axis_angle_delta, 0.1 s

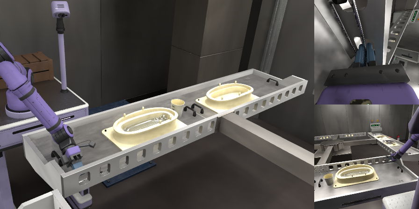R 911 -71 965, 82 0 -58, 58 -1 82, 6. Camera 1899 -543 1850, -67 59 -45, 64 77 7

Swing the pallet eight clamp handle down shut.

position: -0.7 0.0 -0.2; rotation: -0.98 0.09 0.16 0.8; gripper: 0.0
